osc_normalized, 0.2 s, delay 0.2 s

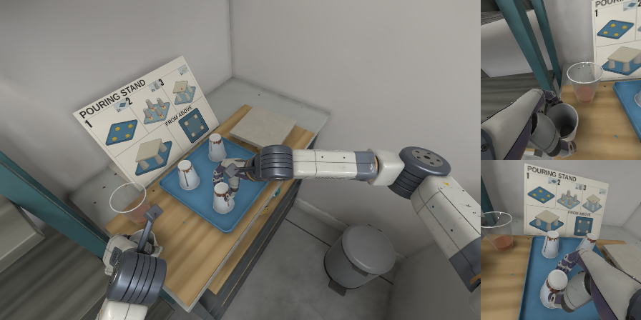R 636 -131 957, 7 41 -91, 98 -18 -1, 41, tips 16 17 125, 24 73 126, 6 72 125, -10 42 59, -22 41 53. L 634 120 947, 25 -31 -92, -78 -62 0, 73, tips 16 -3 124, 23 -91 125, 6 -90 125, -10 -40 66, -21 -39 59. Base. Camera 320 50 1515, 51 -40 -77, -63 -78 -1

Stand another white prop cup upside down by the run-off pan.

[0.000, 0.000, 0.000, 0.000, 0.000, 0.000, -0.40, -0.002, -0.027, -0.003, -0.001, 0.040, -0.003, 0.000, 0.042, 0.001, -0.002, -0.001, 0.014, -0.002, -0.006, 0.025, 0.000, 0.000, 0.000, 0.000, 0.000, 0.000, -0.23, 0.001, -0.011, 0.000, 0.000, 0.015, 0.001, 0.000, 0.017, 0.000, 0.000, 0.000, 0.000, 0.000, 0.000, 0.000, 0.000, 0.000, 0.000]
